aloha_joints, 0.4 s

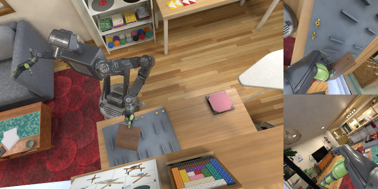R joints -24 26 72 142 86 -49 57, 315 -397 1211, 79 61 -8, 60 -73 32, 96, tips 15 -12 123, 21 106 124, 4 106 125, -13 107 122, -28 104 102. L joints 49 116 -85 133 -163 27 83, 355 499 988, 97 20 -10, 10 1 99, 6, tips 17 -37 123, 23 -59 124, 6 -58 124, -10 -43 56, -22 -42 51. Torso joints 444. Base. Camera 516 853 2226, -32 -27 -91, -38 91 -14
[0.860, 2.024, -1.481, 2.321, -2.844, 0.467, 1.455, 0.06, 0.017, -0.037, 0.123, 0.023, -0.059, 0.124, 0.006, -0.058, 0.124, -0.010, -0.043, 0.056, -0.022, -0.042, 0.051, -0.415, 0.458, 1.257, 2.485, 1.505, -0.855, 0.992, 1.00, 0.015, -0.012, 0.123, 0.021, 0.106, 0.124, 0.004, 0.106, 0.125, -0.013, 0.107, 0.122, -0.028, 0.104, 0.102, 0.444, 0.000, 0.000, 0.000]

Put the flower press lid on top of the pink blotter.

[1.103, 2.075, -1.717, 2.325, -2.848, 0.411, 1.319, 0.00, 0.019, -0.068, 0.107, 0.021, -0.047, 0.119, 0.005, -0.047, 0.119, -0.010, -0.043, 0.056, -0.021, -0.041, 0.051, -0.414, 0.456, 1.254, 2.484, 1.503, -0.854, 0.991, 1.00, 0.015, -0.012, 0.123, 0.021, 0.106, 0.124, 0.004, 0.106, 0.125, -0.013, 0.107, 0.122, -0.028, 0.104, 0.102, 0.445, 0.000, 0.000, 0.000]
